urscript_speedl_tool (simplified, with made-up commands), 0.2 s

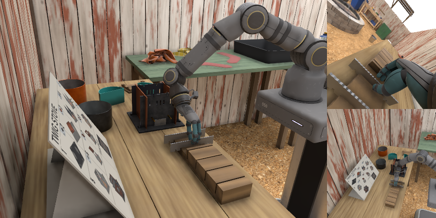R 109 449 770, 7 98 -16, 36 -18 -91, 18, tips 12 24 104, 18 54 105, 4 55 105. Base. Camera 497, 1 41 91, 100 -3 0

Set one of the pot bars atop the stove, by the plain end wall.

speedl(in_tool([-0.004, -0.002, 0.012, 0.00, 0.00, 0.00]), a=5)
rq_move(197)
set_thumb([0.000, 0.000, 0.000])
set_index([0.000, 0.000, 0.000])
set_middle([0.000, 0.000, 0.000])
set_base([0.000, 0.000, 0.00])
